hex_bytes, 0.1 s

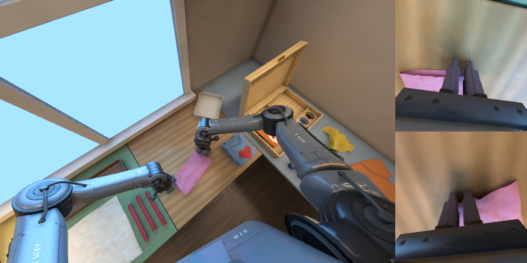R 30 832 223, 0 100 0, 61 0 -79, 13. L -156 832 25, 0 100 0, -61 0 79, 13. Base. Head -25 67. Camera 846, 0 92 40, 100 0 0

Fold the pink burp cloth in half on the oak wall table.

8048027FF800800800DAF800800800800800800DB6800800800800800
